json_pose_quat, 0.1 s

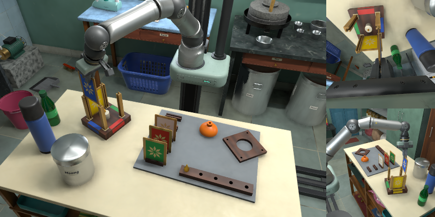R 604 -307 289, -16 -39 -91, 93 -38 0, 3. Camera 1318 181 884, -71 -19 -67, -26 96 1
{"arm": {"position": [0.604, -0.307, 0.289], "rotation": [0.121, 0.811, 0.544, -0.179], "gripper": 0.003}}

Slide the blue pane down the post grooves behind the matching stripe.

{"arm": {"position": [0.603, -0.307, 0.281], "gripper": 0.000}}
